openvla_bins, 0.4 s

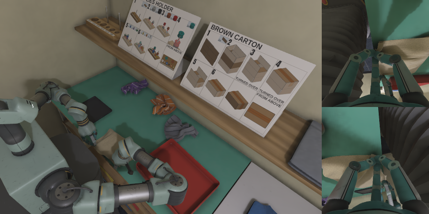R -232 303 1110, -36 52 77, -93 -15 -33, 0, tips 0 -6 146, 8 -1 147, -3 7 147. L -386 207 1188, 17 81 56, 35 -58 74, 0, tips 0 3 145, 8 -3 148, -6 -3 148. Base. Camera 1043, 6 -70 -71

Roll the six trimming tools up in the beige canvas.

127 131 129 128 128 128 72 128 128 128 128 128 128 128 128 128 127 129 130 128 128 128 72 128 128 128 128 128 128 128 128 128 128 128 128
